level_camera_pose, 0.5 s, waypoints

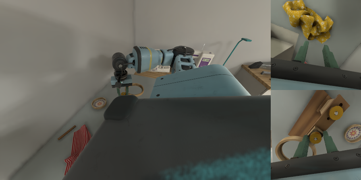R -75 382 414, 0 100 1, -98 0 -18, 38. L -378 382 -233, 0 100 0, -98 0 18, 38. Base. Head -70 40. Camera 599, 0 65 76, 100 0 0
R481595353500600501402500482038 L406596192500600500402500518038 B500500500 E500500

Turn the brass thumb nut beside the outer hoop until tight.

R481596353500600501412501452014 E501500
